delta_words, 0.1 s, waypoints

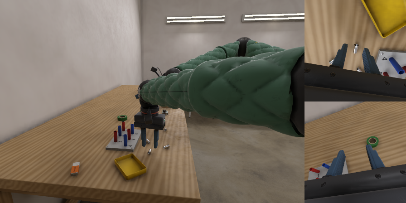R -67 188 881, -83 50 24, 28 0 96, 50. L -9 322 593, 0 100 0, -96 0 27, 36. Camera 371, 0 25 97, 100 0 0

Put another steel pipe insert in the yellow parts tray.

R right 0 L right 1 down 6 away 9 ccw 2
